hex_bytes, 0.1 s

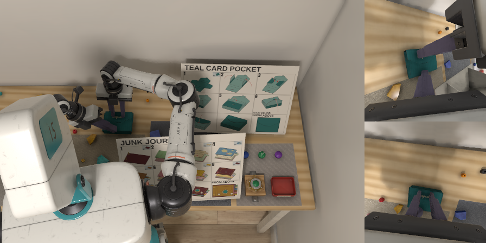R -266 1310 666, -6 99 -11, 100 6 -2, 28. L -280 1311 599, 57 82 2, 82 -57 -1, 0. Base. Camera 2151, -1 90 43, 100 1 0

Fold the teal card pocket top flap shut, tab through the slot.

7EC83076F80A816809C7F7FA82876983C804817FF0800800800
